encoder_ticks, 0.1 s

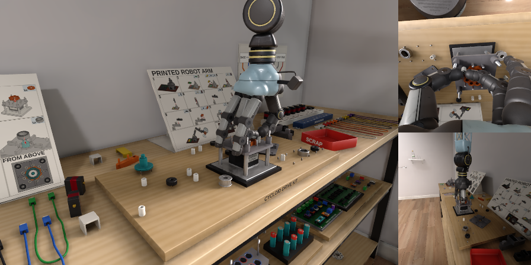R joints -35 62 0 118 0 0 -55, 474 286 110, 0 0 -100, 1 100 0, 4, tips 0 -16 158, 30 94 176, 0 11 161, -30 95 176. Torso joints 858. Camera 73 726 293, 80 -53 -29, -55 -83 -1
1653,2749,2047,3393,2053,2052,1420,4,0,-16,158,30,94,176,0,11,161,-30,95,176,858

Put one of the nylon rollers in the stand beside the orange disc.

1653,2750,2047,3393,2053,2051,1420,0,0,-12,156,30,95,176,0,5,158,-30,94,176,858
